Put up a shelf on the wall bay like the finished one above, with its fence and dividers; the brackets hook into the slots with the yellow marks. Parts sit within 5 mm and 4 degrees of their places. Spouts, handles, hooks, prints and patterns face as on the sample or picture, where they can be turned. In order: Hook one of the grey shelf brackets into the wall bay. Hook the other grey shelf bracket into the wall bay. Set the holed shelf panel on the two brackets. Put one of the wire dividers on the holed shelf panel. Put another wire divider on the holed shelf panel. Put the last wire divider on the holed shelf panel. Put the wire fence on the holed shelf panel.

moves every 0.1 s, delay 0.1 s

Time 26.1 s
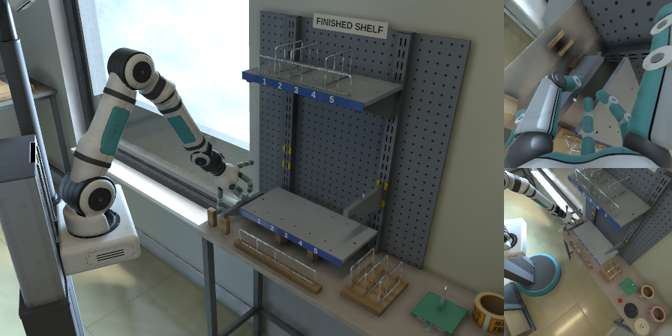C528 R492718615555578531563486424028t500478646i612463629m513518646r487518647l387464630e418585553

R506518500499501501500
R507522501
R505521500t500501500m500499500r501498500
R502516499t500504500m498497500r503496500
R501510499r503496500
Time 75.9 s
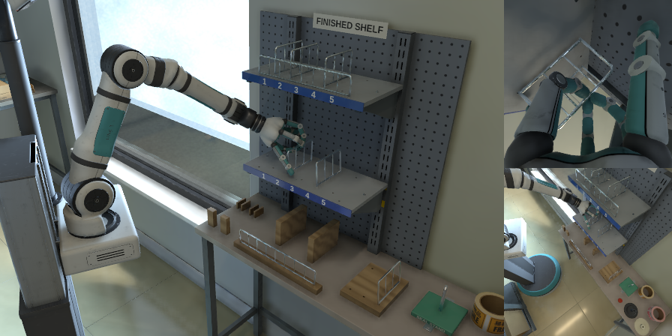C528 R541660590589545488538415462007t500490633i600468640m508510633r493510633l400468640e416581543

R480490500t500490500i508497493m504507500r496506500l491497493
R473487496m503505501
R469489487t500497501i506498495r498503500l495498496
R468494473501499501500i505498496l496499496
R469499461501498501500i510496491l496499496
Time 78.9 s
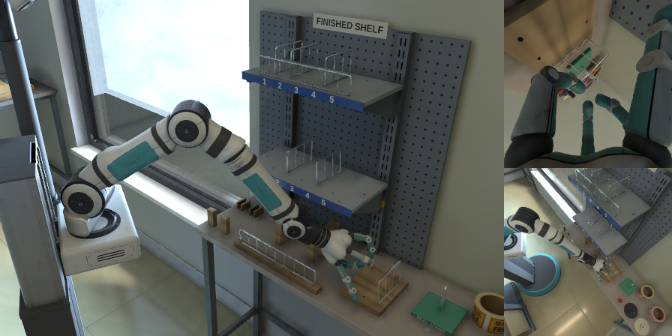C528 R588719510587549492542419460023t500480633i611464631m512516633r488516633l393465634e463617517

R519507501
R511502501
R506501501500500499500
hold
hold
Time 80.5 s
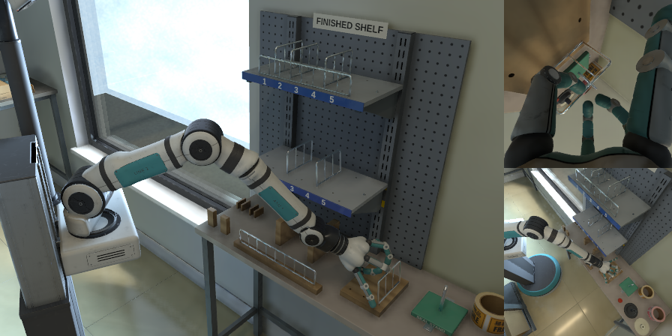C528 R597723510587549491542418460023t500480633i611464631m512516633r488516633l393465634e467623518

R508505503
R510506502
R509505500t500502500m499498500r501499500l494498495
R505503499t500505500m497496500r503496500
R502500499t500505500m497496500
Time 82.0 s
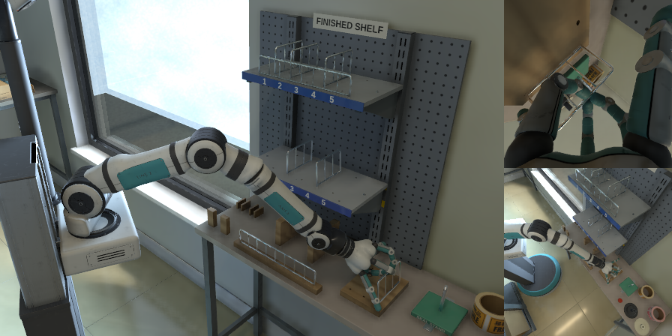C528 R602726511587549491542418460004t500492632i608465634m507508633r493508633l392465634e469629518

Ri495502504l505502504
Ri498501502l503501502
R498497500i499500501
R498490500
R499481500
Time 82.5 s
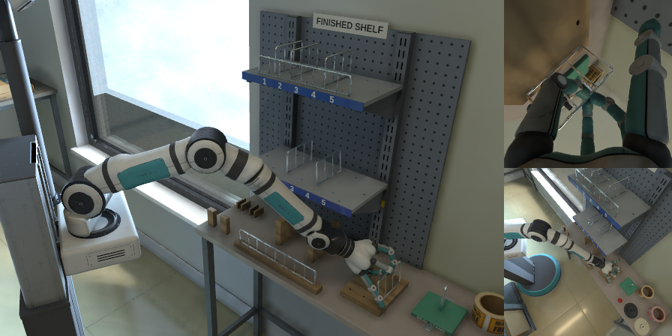C528 R602725511587549491542419460003t500491633i601467639m506508633r493508633l402468641e469628518

R498471499t500505496i499500500m496495496l498499498
R496468496t500504497m496496496r503498497
R492464488499500499500
R486462479
R477467470498500498500r504498497
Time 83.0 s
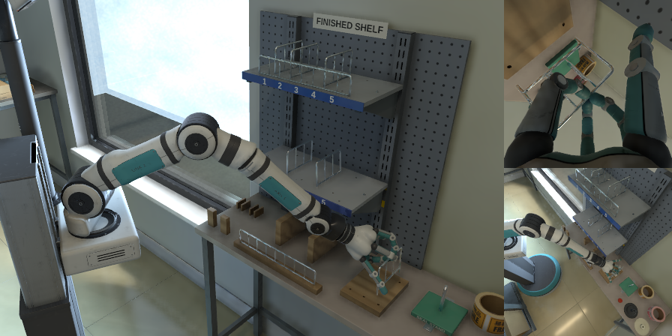C528 R598707506588547491541418461003t500492632i596469643m506508633r493508633l404469643e462615516

R469476465497499498500i504499497m496495496r505497497
R461483469498498498500t500505496
R455486478499497498500
R451486490501497498500
R450484501502497499500m495495495
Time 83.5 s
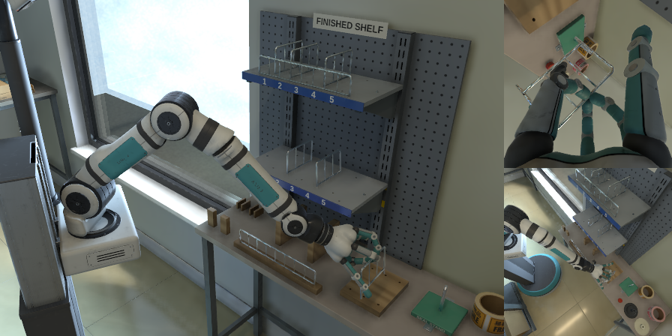C528 R577697492590544494539415464003t500492632i595469643m506508633r493508633l404469643e448599509

R452481510501497499500
R454478517501497499500
R457476521501498499500
R459474523500499499500
R461473525499500498500
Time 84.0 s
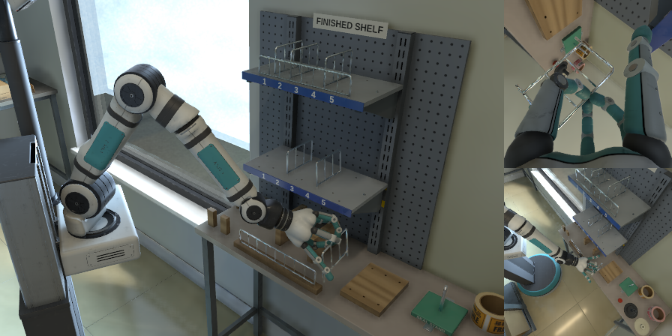C528 R552685500591542498539415464003t500492632i595469643m506508633r493508633l404469643e428583513

R462471526499501498500
R463471528499502499500
R464471529499503499500
R465472530499503499500
R466474532499502499500
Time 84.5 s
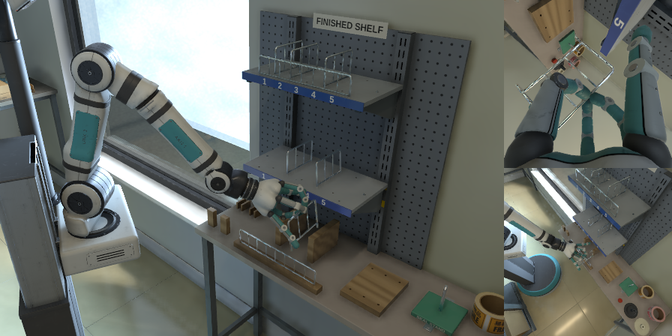C528 R531670515592539493535413465003t500492632i595469643m506508633r493508633l404469643e401574520

R468476535501501500500
R471478537502500501500
R475479541503499501500t500504497m495494494r506498496
R479480544505498502500
R484482546505496503500
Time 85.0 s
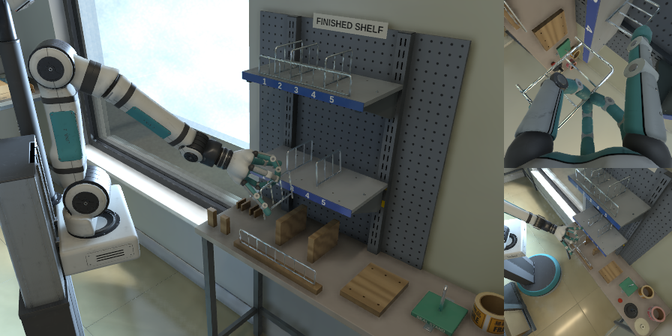C528 R515658537591541495536415461003t500492632i595469643m506508633r493508633l404469643e378573518

R489482547505495502500
R493482548505495502500
R496483549505496503500
R501484549505496503500
R505485549503496503500
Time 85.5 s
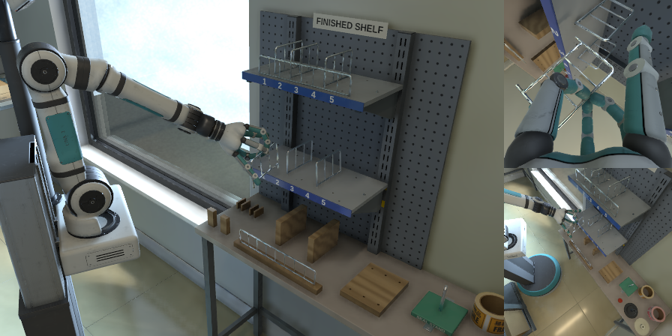C528 R511649564589545506543421457003t500492632i595469643m506508633r493508633l404469643e378573515

R510488549
R514491549500499502500
R521497547498501502500m494494494r506499497
R527502543496504500500
R531509536494506498500
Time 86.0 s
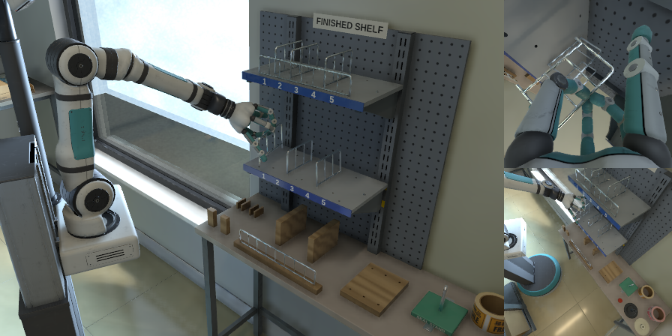C528 R520646592587548503545421459003t500492632i595469643m506508633r493508633l404469643e396573528

R531512527493506497500
R524511515495505497500
R514509505497503497500
R505506500
R500504499500500499500
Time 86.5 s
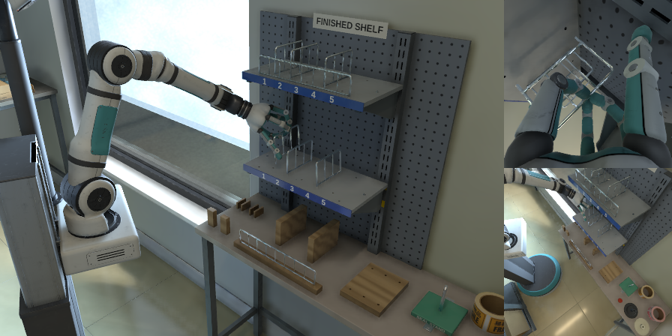C528 R531652600589544492539416462003t500492632i595469643m506508633r493508633l404469643e409578542

hold
hold
hold
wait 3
R500499498
R500499497m494494493r507500497
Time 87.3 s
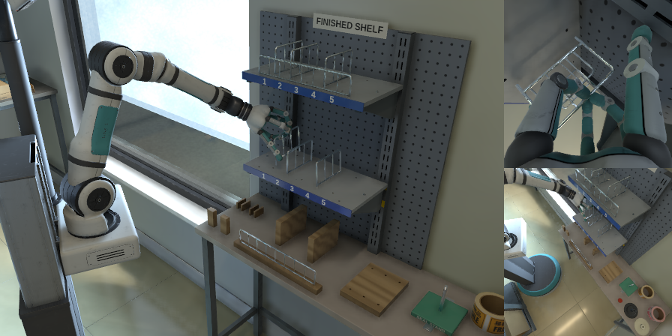C528 R531653600589544492538416462003t500492632i595469643m506508633r493508633l404469643e409578542

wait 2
Rm496495496r504496496
hold
Rt500502499m497496497r503497497
R498501500499501501500
R496504502
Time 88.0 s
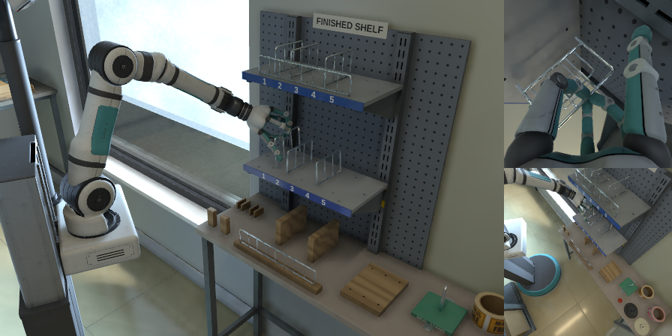C528 R531653600589545492539416463003t500491633i595469643m506508633r493507633l404469643e410578542

R495505503498501502500t500503498i505498496
R496504502498502502500
R498504501
R499505499
R499506498
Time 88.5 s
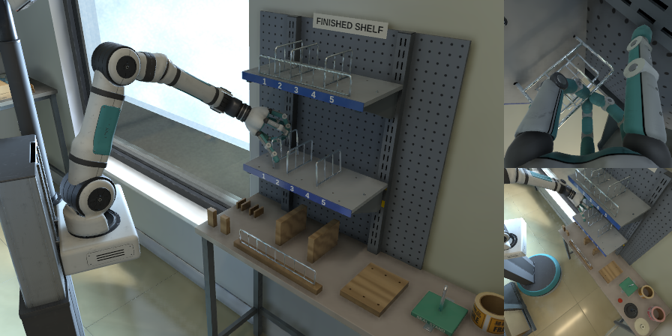C528 R529657602588546489540416464003t500491633i595469643m506508633r493507633l404469643e411579544

R499506498
R499504499
hold
hold
hold
hold
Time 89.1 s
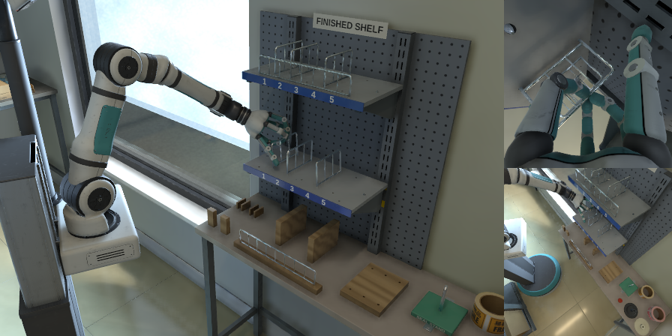C528 R529659602588546489540416464003t500491633i595469643m506508633r493507633l404469643e411580545

R501501497
R503503496t500502499i504499497m498497498r503498498l494498496
R503502496t500501499i502500499m499499499r501499499l499500499
R501501496t500499500i501500500m500501500r500501500l501500500
R500500497500498497500l501500501
R499499498499495494500t500499500m501501500r499501500
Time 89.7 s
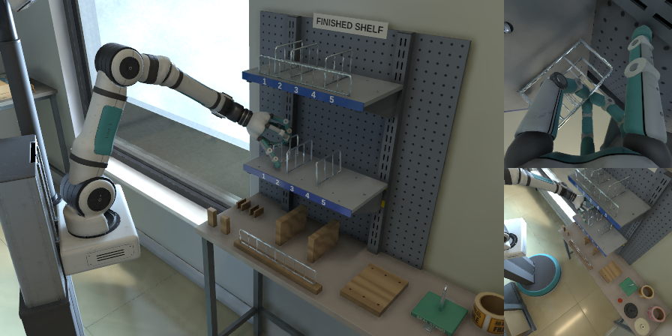C528 R530660601588546489539415464005t500490633i595469643m507509634r492508634l406470644e412580545

R499499499499495493500r499501499
R498498499499495493500t500496499i503499498m502502499r498502499l496499498
R490496499499497495500t500493499i508497495m503505499r497505499l490497493
R482493499t500491500i512496491m504507500r496507500l486496489
R484492499i511497492r497505500l491497493
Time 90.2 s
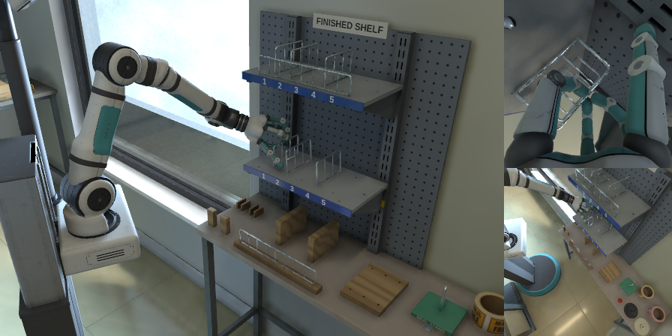C528 R528659601593536495533411468014t500485632i600467640m509512632r490512632l401468640e409579543

R488495498i506498495m502503500r499503500l491497493
R485496493497498503500i504499496l493498494
R478495487495495505500i506498495
R472496477493492507500l497499497
R469501469491490510500
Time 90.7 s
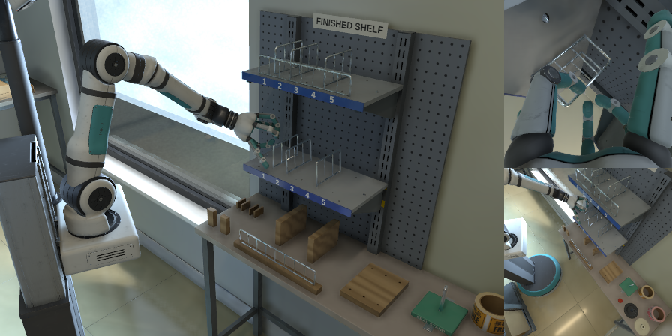C528 R518657597592540498538411475023t500480633i610464632m511516633r488516632l389464630e400575534

R472507465492488511500
R478513465493487511500
R484517464495486510500
R488521463497485510500
R492525462497484510500
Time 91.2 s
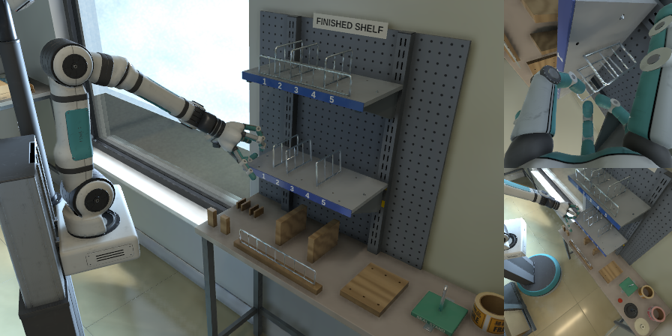C528 R505664578581557514558418499023t500480633i612464630m511516633r488516632l388464630e384572518

R497528463498484509500
R501528466499486508500
R503528469499489508500
R504529470499489508500
R505534468498488508500
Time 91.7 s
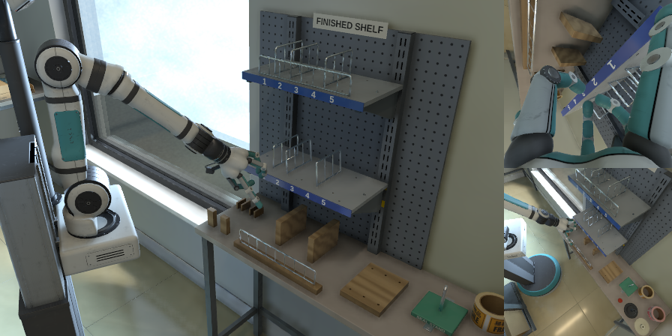C528 R504679560565570531568429519023t500480633i612464630m511516633r488516632l388464629e388572520

R507539466497487508500
R509543467496486508500
R510545471495486507500
R511547477493486505500
R512548485492486502500
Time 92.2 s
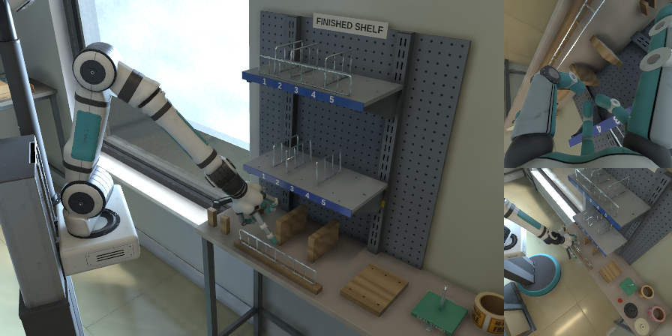C528 R509703544544580540568441543023t500480633i612464630m511516633r488516632l388464629e416578519

R513547494492487500500
R513542500493490500500
R510529504496495500500
R506517506498498499500
R502509504
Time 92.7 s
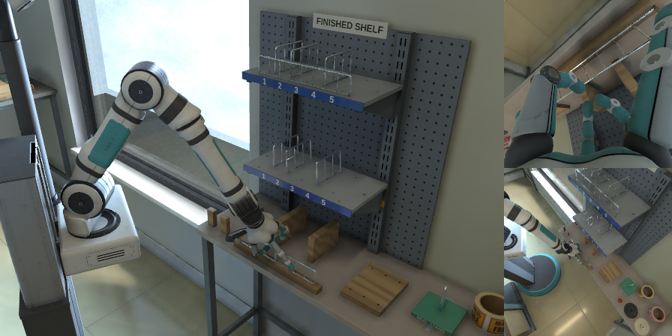C528 R516725543536585538559447561023t500480633i612464630m511516633r488516632l388464629e436588519

R501504502
hold
hold
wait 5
R500499500
hold
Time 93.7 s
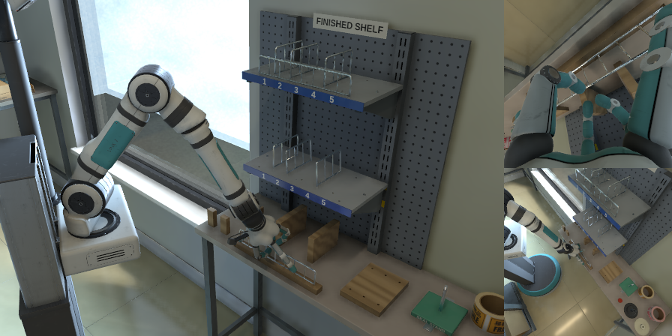C528 R516727544536585538559447561023t500480633i612464630m511516633r488516632l388464629e437588520

hold
R502505503
R504511506500501501500
R505512506
R504510504t500502500m499499500r501499500
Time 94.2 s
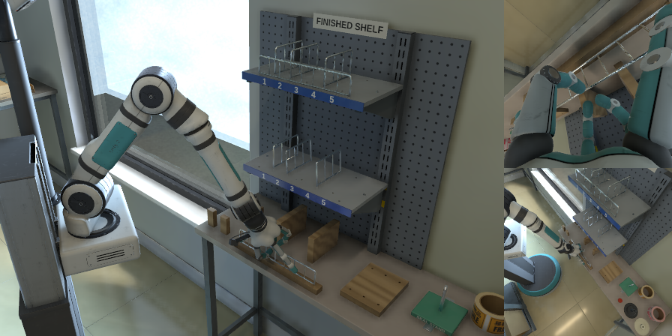C528 R518730546536585538560448561023t500480633i612464630m511516633r488516632l388464629e441591521

R502506502t500505500m497496500r503496500
Rt500505500
R500500500t500505500m497496500r503496500
Rt500505500m497496500r503496500
Rt500505500m497496500r503496500
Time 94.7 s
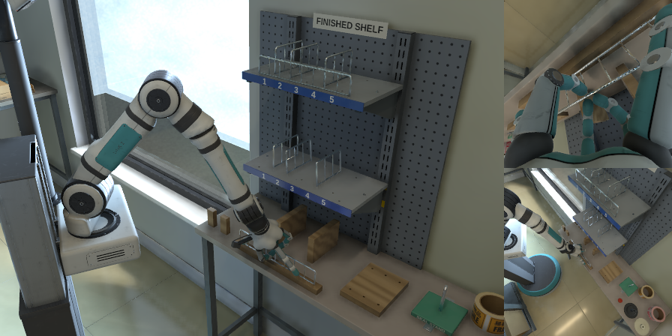C528 R519733547536585537560448561013t500486633i612464630m508512633r491512633l388464629e443592521

R499499499t500505500m497496500r503496500
Rt500505500m497495500r503496500
Rt500501499m499499499r501499499
Rt500503496i498500501m498497496r502497496l502500502
Rt500505494i495502504m497496494r503496494l506502505
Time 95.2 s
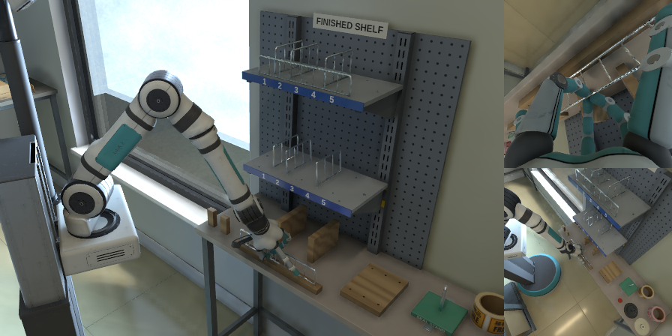C528 R519732547536585537560448561006t500490634i612464630m507509634r493509634l388464629e442592521

Rt500506495i494502505r504496495
Ri494502505l506502505
Rt500505497i494502505m496497497r504496497l506502505
Ri494502505l506502505
R499498500i494502504l506502504
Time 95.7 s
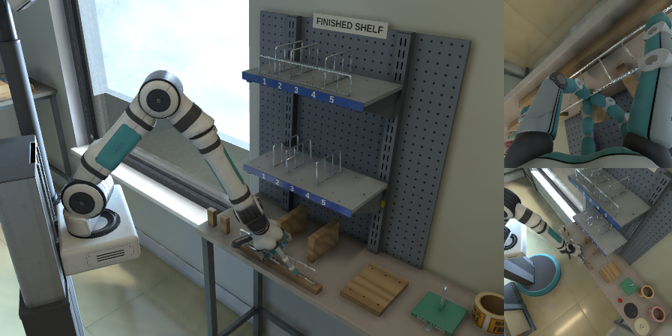C528 R519732547536585537560448561004t500491631i604466636m507508632r493509632l396466636e442592521

R499491500t500503498i494502504l506502504
R499482500t500501500i494502504m497498499r503498498l505501503
R499473499500499498500
R499466498501499496500i499500500m496498498r503497498
R500457498502499494500i501500499m497497497l500500499
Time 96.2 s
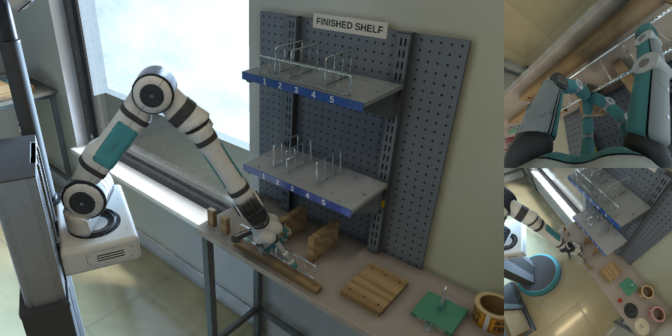C528 R519724547537585538558447561003t500492632i596469642m507508633r493508633l403468641e434587521

R501450499503498493500
R502446501503497492500t500502498i502499499l498500499
R503446502502497491500i502499499
R504447503502498492500t500502499l498500499
R505446505502498493500
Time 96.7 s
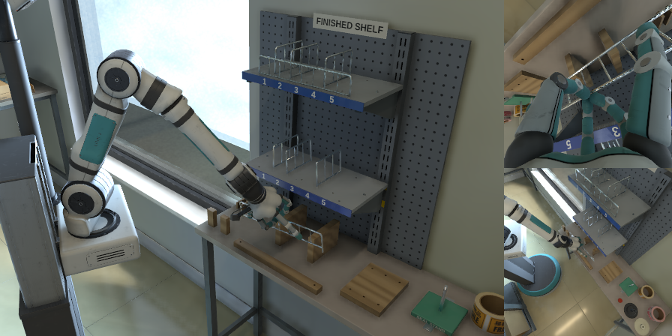C528 R521695547548577543547436561003t500492632i599468640m507508633r493508633l401468640e415577520

R506446506502498493500
R507447508502498495500
R509448510501499497500
R511449513
R513451515500500502500
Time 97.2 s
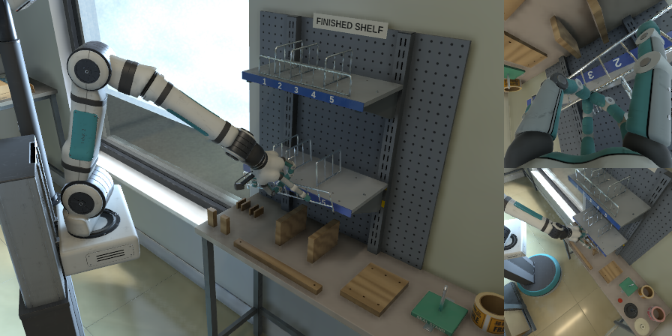C528 R525666552553571547540431560003t500492632i599468640m507508633r493508633l401468640e401574520

R515456517500501505500
R517469517498502508500
R517483515497503510500
R515501512496504513500
R512514509495504513500
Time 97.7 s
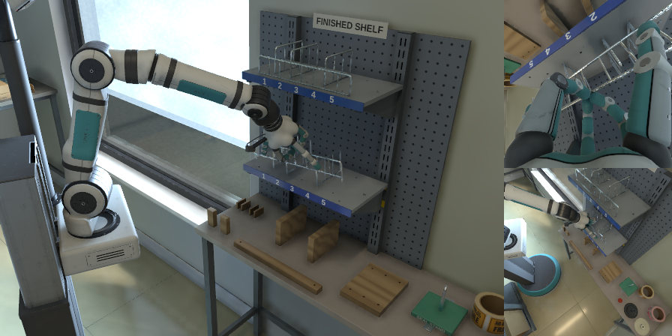C528 R533650562544580542551440561003t500492632i599468640m507508633r493508633l401468640e410576523

R507518505497503509500
R502515502499502505500
R499510500
R498506499
R499502499500500500500
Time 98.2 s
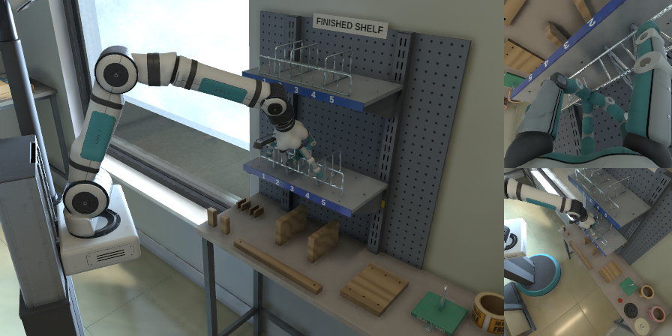C528 R536658564535586536560450562003t500492632i599468640m507508633r493508633l401468640e417578525

hold
hold
R499499499
Rm496496496
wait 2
R497501497499500500500
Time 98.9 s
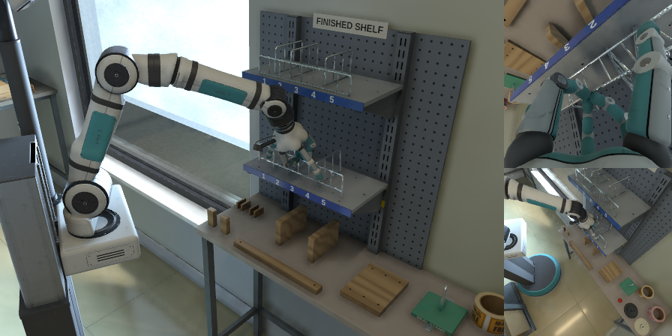C528 R536659564535587536561450562003t500492632i599468640m507508633r493508633l401468640e417578525

R495503496
R495504496499501499500
R496505496
R497505497
R498504498
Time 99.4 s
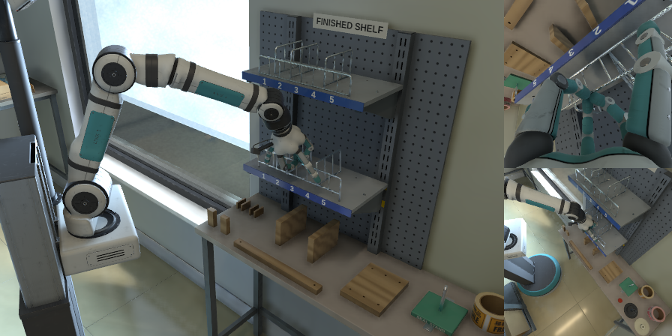C528 R534662562536587534561450562003t500492632i599468640m507508633r493508633l401468640e416577525

R499503499t500501500
R499503500
R500503500
R500503500
Rt500502499i498501501m495495495r504496496l502500501
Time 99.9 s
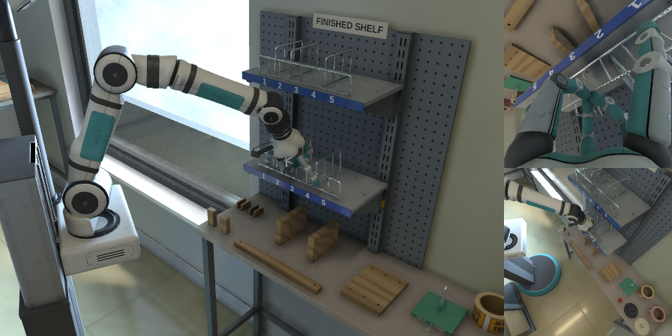C528 R534664563536587534561450562003t500492632i599468640m507508633r493508633l401468640e416578525

Rt500503499i497501502m495495494l504501503
Ri496501502m495494494r504495496l505502503
Rt500503498i495502503l506502503
R500499499
R500501499t500501500i498501501m496496495r503497497l501500501
